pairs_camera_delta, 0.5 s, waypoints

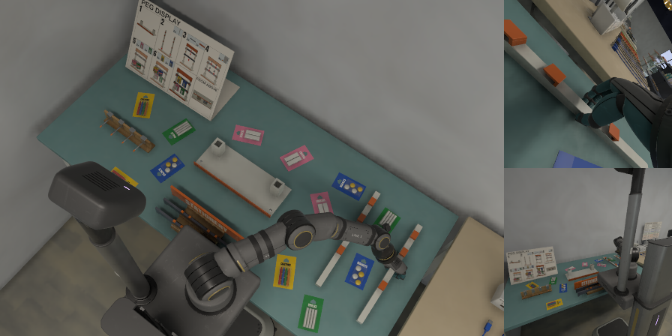R 464 341 1715, -4 43 90, 80 55 -23, 16, tips 13 25 105, 20 54 105, 5 54 105. Base. Camera 2453, 4 -43 -90

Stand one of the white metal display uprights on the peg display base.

position x=-9 y=-26 z=-31 grip=-15 thumb thumb_x=+2 thumb_y=+20 thumb_z=-7 index index_x=-1 index_y=-8 index_z=-3 middle middle_x=+0 middle_y=-11 middle_z=-5
